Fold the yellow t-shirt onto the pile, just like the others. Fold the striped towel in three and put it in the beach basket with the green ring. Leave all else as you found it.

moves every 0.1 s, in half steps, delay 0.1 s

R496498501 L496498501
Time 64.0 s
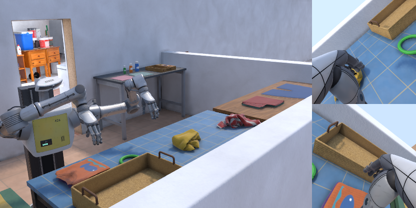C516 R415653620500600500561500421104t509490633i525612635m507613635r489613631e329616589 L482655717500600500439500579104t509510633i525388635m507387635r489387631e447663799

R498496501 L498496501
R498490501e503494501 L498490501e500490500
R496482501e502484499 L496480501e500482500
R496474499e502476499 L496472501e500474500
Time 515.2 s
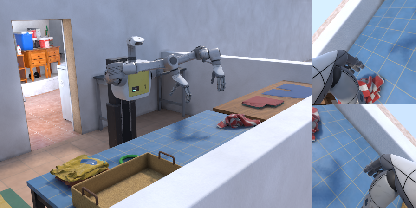C516 R536627723477597513585526454104t509490633i525613635m506613636r489613631e438581711 L605627795490597524465474590104t509510633i525388635m507387636r488386631e590579894

B499564501
B499561501
B500559501
B500556500
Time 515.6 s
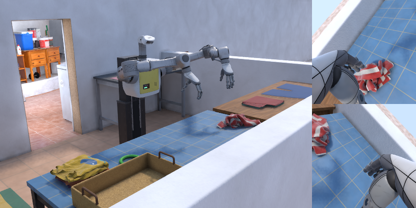C516 R556628743477597513585526454104t509490633i525613635m506613636r489613631e457581732 L625628816490597524465474590104t509510633i525388635m507387636r488386631e609579914

B500553500
B500550501
B500546501
B499542500
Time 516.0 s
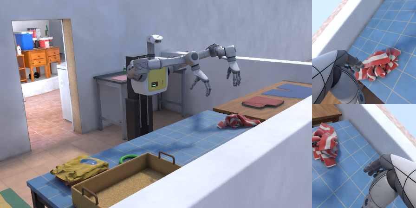C516 R572628760477597513585526454104t509490633i525613635m506613636r489613631e473581748 L641628832490597524465474590104t509510633i525388635m507387636r488386631e625579931

B499539500
B500535500
B500530501
B500526501
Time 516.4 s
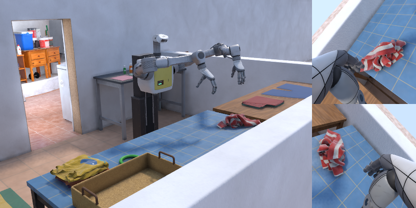C516 R584627773477597512585526454104t509490633i525613635m506613636r489613631e485581761 L652627845490597524465474590104t509510633i525388635m507387636r488386631e636579944

B500522500
B500518500
B500513500
B500508500
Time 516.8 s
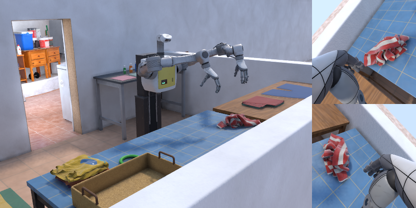C516 R591628780477597512585526454104t509490633i525613635m506613636r489613631e492581768 L660628852490597524464474590104t509510633i525388635m507387636r488386631e643579951

B500504500
hold
hold
hold
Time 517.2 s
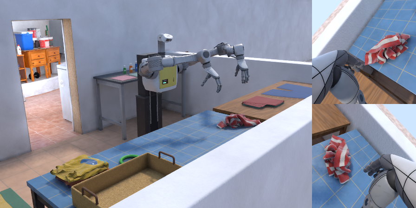C516 R592628781477597513585526454104t509490633i525613635m506613636r489613631e494581770 L661627854490597524464474590104t509510633i525388635m507387636r488386631e645579953

hold
R508522512490504489500t500503501i500497501m500499500r500499500 L510522480497488497500t500498501i500502501m500501500r500502500
R518546524480510477500t501506501i500493501m500495500r500495500 L520548458496476495500t501494501i500507501m500504500r500505500
R523556526477512474500t501509501i500491501m500492500r500492500 L524560446496472493500t501491501i500510501m500507500r500508500
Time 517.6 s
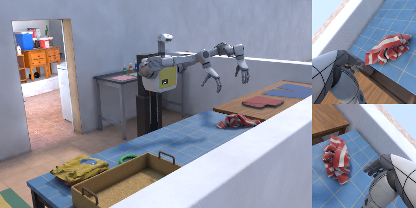C516 R593629782480598510585522452104t509490633i525612635m506613636r488613631e493582769 L662629852490597523461475589104t509510633i525388635m507388636r488387631e645580951

R523558526479510473500t502510500i500490500m500490500r500490500 L524560446494472494500t502490500i500511500m500510500r500510500
R523558531479510473500t502509500i500490500m500490500r500490500 L525560448494472494500t501493500i500510499m500511500r500511500
R521556531478510471500t501509500i500490500m500489500r500489500 L524558450493472492500i500510500m500511500r500511500
R523556531478510471500t502509500i500490500m500489500r500489500 L523558448493472492500t500498499i500510500m500511500r500511500
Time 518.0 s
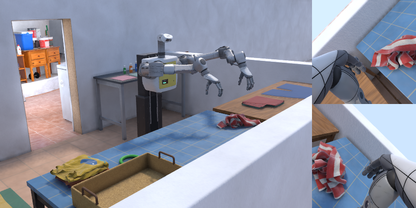C516 R599642787500600494583497444082t511502634i525599636m506602636r489602631e496592768 L668642841490598518443479579082t511498635i525402636m507398635r489398631e647587941

R523558531477510474500t502510500i500490500m500489500r500489500 L525560448493472492500t501494500i500510500m500511500r500510500e501534437
R524558528477512474500t502509500i500490500m500489500r500489500 L525560448493472492500t501491500i500511500m500511500r500511500
R524558528477512474500t502509500i500495500m500489500r500494500 L524560446493472492500t502490500i500505500m500511500r500511500
R524560528476510472500t500502500i500495500m500495500r500495500e549574522 L525560448493472492500t502491500i500505500m500505500r500505500
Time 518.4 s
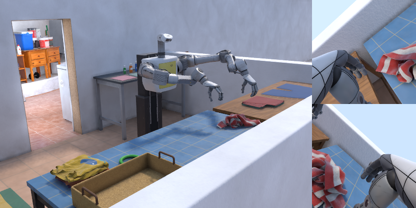C516 R606654793518596477575471440057t513514634i525586636m506588636r489588631e503606769 L674655829492599512427486567063t511493634i525415636m506412636r489412631e647594930

R524560528476510472500t500502500i500496500m500496500r500496500 L525558448493472492500t502490500i500503500m500505500r500504500
R524560528477512474500t500499500i500499500m500499500 L523560448493470492500t500498500m500502500
R526560527477512474500t500508499i500495499m500496499 L523560448493470492500t501487498i499510498m500506499
R526560527477510474500t500501500i500499500m500499500e550574545 L523558448493472492500t500499500i500501500m500501500
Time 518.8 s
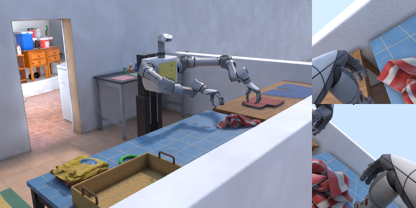C516 R612666798534585459562447442048t513517634i525581636m506581636r489582631e514622774 L680668817494600506414492550046t513482634i525420636m506420636r489419631e645604916

R526560527476510472500t500502500i500499500e550570551 L523558448495472491500t500499500
R526560527476512472500m500501500e550570557 L523558446495472491500t500502501
R523556526479510475500i500501500e544568559 L521556449493474492500m500499500
R514534517487506485500e525542538 L513534468496484495500i500499500
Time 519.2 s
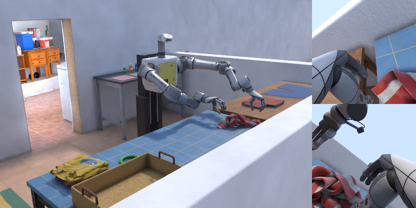C516 R618678803545568443544427448044t514520634i525580636m506580635r489581631e525638785 L685681806498600502405497532042t514479634i525421636m506421635r489420631e638614900

L503510491
L496496501499498496500
hold
hold
